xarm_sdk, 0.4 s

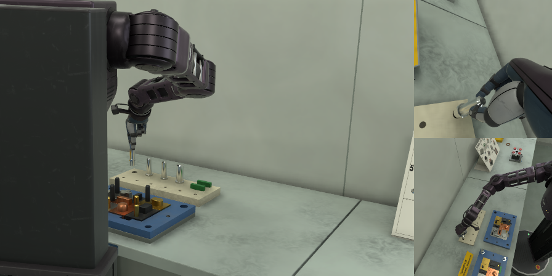R 624 18 930, 1 0 -100, 91 41 1, 4, tips 13 27 104, 14 50 105, 5 37 54, -8 34 49, -18 34 44. Base. Camera -949 -392 1371, 96 11 -25, 13 -99 3
arm.set_servo_cartesian([623.8, 18.4, 930.5, 179.7, 0.2, 114.3])
arm.set_gripper_position(44)
arm.move_thumb(13.0, 27.0, 104.4)
arm.move_index(13.9, 50.3, 105.3)
arm.move_middle(5.4, 37.2, 54.4)
arm.move_ring(-8.2, 33.6, 48.8)
arm.move_little(-18.1, 33.9, 44.3)
base.move(0.0, 0.0, 0.0)

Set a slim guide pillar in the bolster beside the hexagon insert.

arm.set_servo_cartesian([522.8, 42.3, 950.6, 180.0, 0.0, 132.9])
arm.set_gripper_position(0)
arm.move_thumb(13.8, 37.5, 101.4)
arm.move_index(15.2, 40.7, 101.9)
arm.move_middle(5.4, 38.2, 52.4)
arm.move_ring(-8.2, 34.6, 47.8)
arm.move_little(-18.1, 34.9, 43.3)
base.move(0.0, 0.1, 0.0)
